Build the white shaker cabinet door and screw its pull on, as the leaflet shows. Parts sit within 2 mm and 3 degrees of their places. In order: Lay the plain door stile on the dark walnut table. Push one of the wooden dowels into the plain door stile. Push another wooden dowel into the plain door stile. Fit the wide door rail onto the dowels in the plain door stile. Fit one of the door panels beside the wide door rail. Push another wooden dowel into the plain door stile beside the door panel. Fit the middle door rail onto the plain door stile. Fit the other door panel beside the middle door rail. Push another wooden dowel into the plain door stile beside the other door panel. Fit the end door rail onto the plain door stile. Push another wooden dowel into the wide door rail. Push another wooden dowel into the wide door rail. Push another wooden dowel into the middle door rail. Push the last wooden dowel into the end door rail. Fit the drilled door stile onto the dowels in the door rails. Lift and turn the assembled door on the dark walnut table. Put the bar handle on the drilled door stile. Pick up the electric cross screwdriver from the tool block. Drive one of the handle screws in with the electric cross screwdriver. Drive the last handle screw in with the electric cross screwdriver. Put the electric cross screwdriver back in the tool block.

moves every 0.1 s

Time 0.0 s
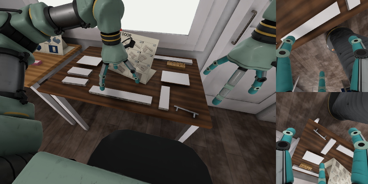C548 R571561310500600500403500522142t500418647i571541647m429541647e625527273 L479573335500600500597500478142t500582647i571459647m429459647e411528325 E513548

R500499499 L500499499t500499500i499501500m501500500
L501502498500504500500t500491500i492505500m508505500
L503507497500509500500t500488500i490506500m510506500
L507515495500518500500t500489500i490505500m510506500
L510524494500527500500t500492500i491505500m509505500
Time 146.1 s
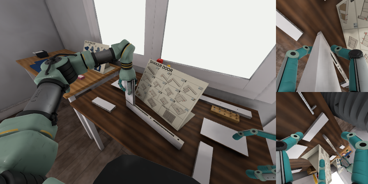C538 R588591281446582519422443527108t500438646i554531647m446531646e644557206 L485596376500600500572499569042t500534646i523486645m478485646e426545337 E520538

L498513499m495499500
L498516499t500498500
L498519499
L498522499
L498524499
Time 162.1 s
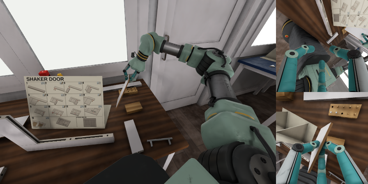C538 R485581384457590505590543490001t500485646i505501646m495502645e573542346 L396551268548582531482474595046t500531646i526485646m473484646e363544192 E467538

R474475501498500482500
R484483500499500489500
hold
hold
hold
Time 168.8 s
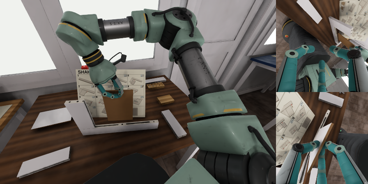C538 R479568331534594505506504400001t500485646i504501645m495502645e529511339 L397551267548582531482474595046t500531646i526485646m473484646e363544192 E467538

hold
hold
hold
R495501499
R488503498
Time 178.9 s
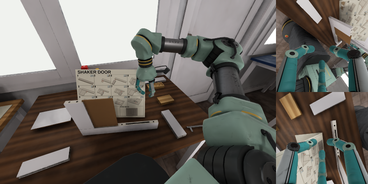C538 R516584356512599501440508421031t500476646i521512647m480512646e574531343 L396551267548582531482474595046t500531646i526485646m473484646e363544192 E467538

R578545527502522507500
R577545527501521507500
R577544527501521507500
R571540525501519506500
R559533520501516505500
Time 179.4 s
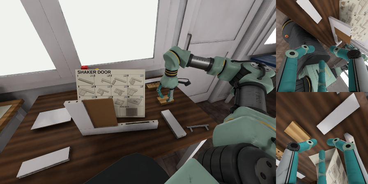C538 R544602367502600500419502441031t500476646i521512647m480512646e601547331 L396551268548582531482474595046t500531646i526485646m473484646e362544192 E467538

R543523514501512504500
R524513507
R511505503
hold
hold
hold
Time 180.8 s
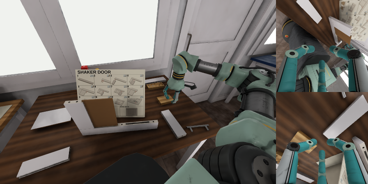C538 R552607370500600501415500448031t500476646i521512647m480512646e608552326 L396551268548582531482474595046t500531646i526485646m473484646e362544192 E467538

B499498502
B495492510
B489481521
B483470534
B479460545
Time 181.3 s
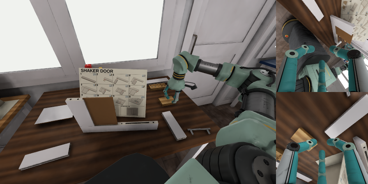C538 R553606370500600501415501448031t500476646i521512647m480512646e610552325 L397552267549582531482474595046t500531646i526485646m473484646e365544192 E467538

B475451554
R502500500 B471444561
B469440566
B468438569
B468438569
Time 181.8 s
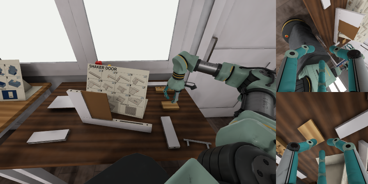C538 R552607370500600501415500448031t500476646i521512647m480512646e607552323 L396551268548582531482474595046t500531646i526485646m473484646e358544196 E467538

B469440566
B472445561
B475451555
B478459546
B483468535
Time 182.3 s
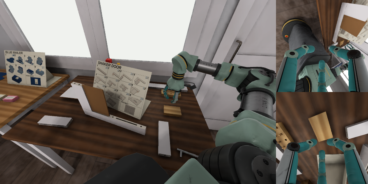C538 R551607370499600500415500448031t500476646i521512647m480512646e606552325 L396551268548582531482474595046t500531646i526485646m473484646e359544194 E467538

B489479523
B495491511
hold
hold
hold
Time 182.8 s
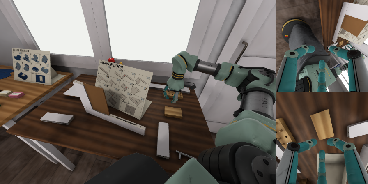C538 R552607370500600501415500448031t500476646i521512647m480512646e608551326 L396552268548582531482474595046t500531646i526485646m473484646e363544192 E467538

hold
hold
hold
hold
hold
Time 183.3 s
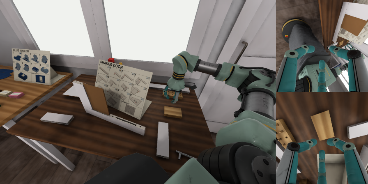C538 R552607370499600501415500448031t500476646i521512647m480512646e608552326 L396551268548582531482474595046t500531646i526485646m473484646e362544192 E467538

hold
hold
hold
R506501507t500505500i495497500m503498500
R511505516
R520510531t500505500i495497500m504498500
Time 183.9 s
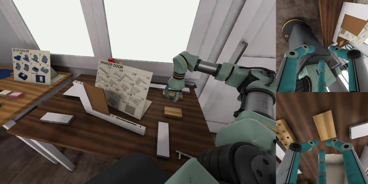C538 R554608373500600500415500448024t500480647i517509647m482510646e608552326 L396551268548582531482474595046t500531646i526485646m473484646e362544192 E467538

R528514542t500504500m504498500
R535517552t500503499i495497498m504498499
R539519557t500510496i487493493m511493494
R539519558t500502499i496498498m503498499
R538518556t500505498i493496497m507496497
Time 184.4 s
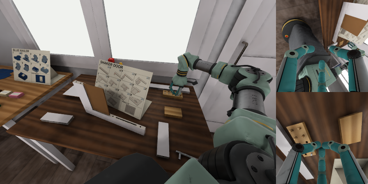C538 R566614391499600500415499448005t500488644i507504643m491505643e602552330 L396551268548582531482474595046t500531646i526485646m473484646e362544192 E467538

R531515547t500495503i507504504m495503504
R524511536501500499500t500496502
R515506521m495503503
hold
hold
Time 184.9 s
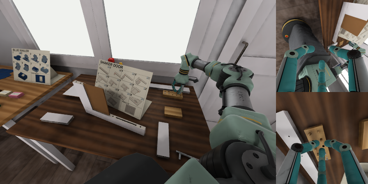C538 R575619405500600500415500448016t500484646i514508647m486508647e594553337 L396551268548582531482474595046t500531646i526485646m473484646e362544192 E467538

hold
hold
hold
R500504500
R500509500
R500514500
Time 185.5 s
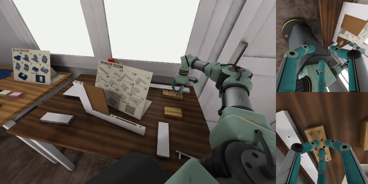C538 R575621405500600500415500448016t500484646i514508647m486508647e594554337 L396551268548582531482474595046t500531646i526485646m473484646e362544192 E467538

R499516499
R500515499
R500512498
hold
hold
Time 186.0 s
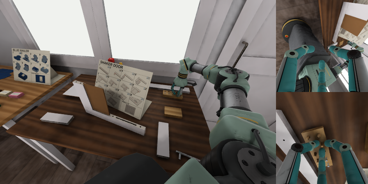C538 R575626405500600500415500448016t500484646i514508647m486508647e593556337 L396551268548582531482474595046t500531646i526485646m473484646e362544192 E467538

R500500499
R500499499
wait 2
Rt500505500i496498500m505498500
hold
Rt500505500i495497500m505497500
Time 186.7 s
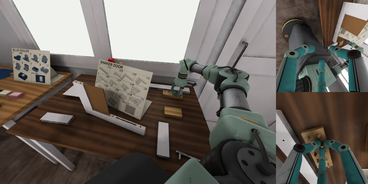C538 R575627405500600500415500448009t500488646i511507647m490506647e593556337 L396551268548582531482474595046t500531646i526485646m473484646e362544192 E467538

Rt500505500i495497500m505497500
Rt500505500i495497500m505497500
Rt500501499i498499498m502498498
Rt500504497i493496495m506496495
Rt500506496i491495494m509495494
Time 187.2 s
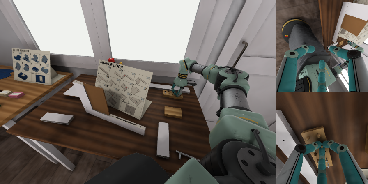C538 R575627405500600500415500448004t500490646i509505646m492505646e593556337 L396551268548582531482474595046t500531646i526485646m473484646e362544192 E467538

hold
hold
hold
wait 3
R500491499
R500482498
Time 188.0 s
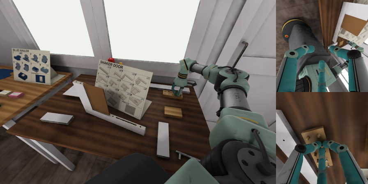C538 R575626405500600500415500448003t500490646i509505646m492505646e593556337 L396551268548582531482474595046t500531646i526485646m473484646e362544192 E467538

R500466498499500500500
R499452496
R492440490500498501500
R483436481500495501500e510475490
R468450465501490502500e519483484
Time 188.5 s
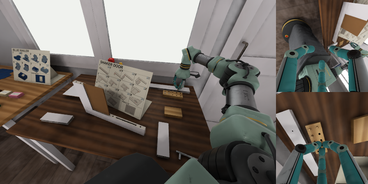C538 R572607402499600500416499445003t500490646i509505646m492505646e595550336 L396551268548582531482474595046t500531646i526485646m473484646e362544192 E467538

R454470450502486503500e522491483
R445488440502482504500
R440496435502481505500
R439498434502480505500
R438499433503480505500
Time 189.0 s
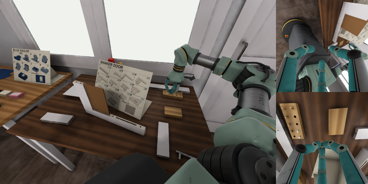C538 R551602380494600503431498427003t500490646i509505646m492505646e604549329 L396551268548582531482474595046t500531646i526485646m473484646e362544192 E467538

R438499434503480505500
R437499434503480505500
R435499437504480505500
R432499440504479505500e475493520
R428500444505477505500e464489527
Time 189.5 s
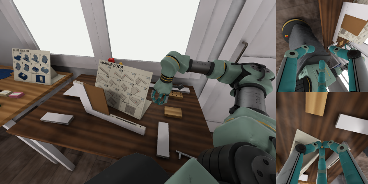C538 R528602358488599506451500413003t500490646i509505646m492505646e602549331 L396551268548582531482474595046t500531646i526485646m473484646e362544192 E467538

R425500448505476505500e454486532
R423500453506475505500
R421499456506475505500
R420499459507475505500
R419500460508475505500
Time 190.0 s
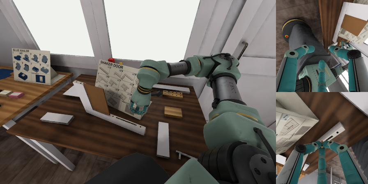C538 R495602338479597510485507401003t500490646i509505646m492505646e580544344 L396551268548582531482474595046t500531646i526485646m473484646e363544192 E467538

R421503463508476505500i493495496m508496496
R427508469508477504500e419498518
R441516498505484503500e442505511
R457522528503491502500
R472523546
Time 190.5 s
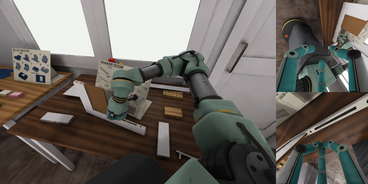C538 R470607335473596512508515401003t500490646i509505646m492505646e553543351 L396551268548582531482474595046t500531646i526485646m473484646e363544192 E467538

R483520546
R491513532
hold
hold
R501499501
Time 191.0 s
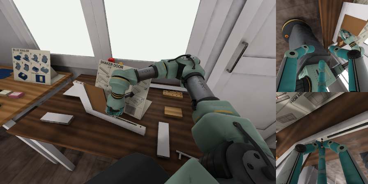C538 R466612345472595512509515402003t500490646i509505646m492505646e551547352 L396551267548582531482474595046t500531646i526485646m473484646e363544192 E467538

hold
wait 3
R502499500
hold
hold
hold
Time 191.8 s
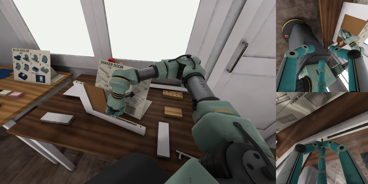C538 R466612345472595512509515402003t500490646i509505646m492505646e552548352 L396551267548582531482474595046t500531646i526485646m473484646e363544192 E467538

R501501500
R500503500
R500505500
R499505500
R500505500
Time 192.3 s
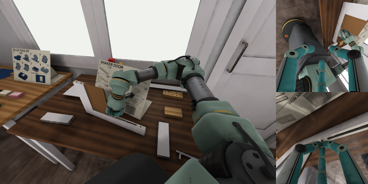C538 R466613346472595512509515402003t500490646i509505646m492505646e551548352 L396551267548582531482474595046t500531646i526485646m473484646e363544192 E467538

R500504499
R501503499
R501502499
R501502500
R501502500
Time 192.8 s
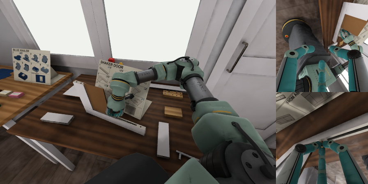C538 R466615346472595512509515402003t500490646i509505646m492505646e551549352 L396551267548582531482474595046t500531646i526485646m473484646e363544192 E467538

R500501500
R499501500
R498500500
R498500501
R498500501t500506497i492496496m507495496
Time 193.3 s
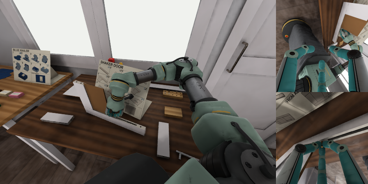C538 R465616346472595512509515402003t500490646i509505646m492505646e550550352 L396551267548582531482474595046t500531646i526485646m473484646e363544192 E467538

R498500501
hold
hold
hold
hold
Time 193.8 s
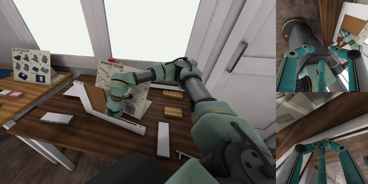C538 R465616346472595512509515402003t500490646i509505646m492504647e549550352 L396551268548582531482474595046t500531646i526485646m473484646e363544192 E467538

Rt500503498i496498498m504498498
Rt500501500i499500500m501500500
Rt500498500i501501500m499501500
Rt500497500i502501500m498501500
Rt500497499i503502499m497501499
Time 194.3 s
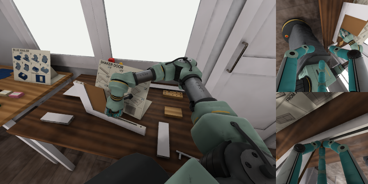C538 R464616346472595512509515402008t500487646i510506647m490506647e550550352 L396551268548582531482474595046t500531646i526485646m473484646e363544192 E467538

Ri503501500
Rt500499500i502501500m497501500
Rm498501500
Rt500499501m499501500
hold
R501497500
R500494500
R500491500
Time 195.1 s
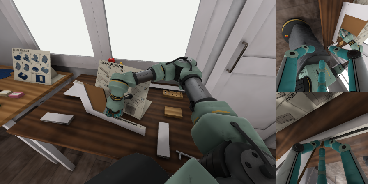C538 R464616346472595512509515402013t500485647i513507646m487507647e550550352 L396551267548582531482474595046t500531646i526485646m473484646e363544192 E467538

R499489500
R500490499
hold
hold
hold
